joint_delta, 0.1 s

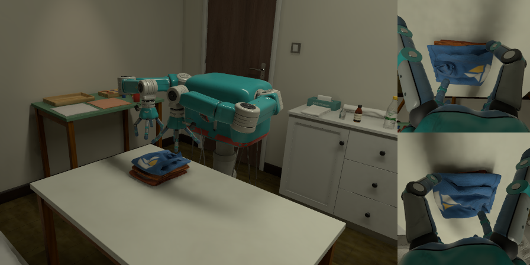R joints 85 44 -62 105 92 -96 -55, 432 -110 163, 2 4 -100, -69 72 2, 92, tips 0 -55 124, 96 0 109, 0 50 123, -96 0 108. L joints 87 36 -62 100 -89 97 130, 434 67 166, 1 -4 -100, 65 76 -3, 92, tips 0 55 123, 96 0 109, 0 -51 123, -93 0 112. Torso joints 372. Base. Camera 1292 971 655, -70 -63 -33, -68 73 3

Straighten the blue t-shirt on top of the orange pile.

R488513509522501513526484t500507500i499500500m500488500r500500500 L487515509528496484524484t500493500i500500500m500512500r496500496
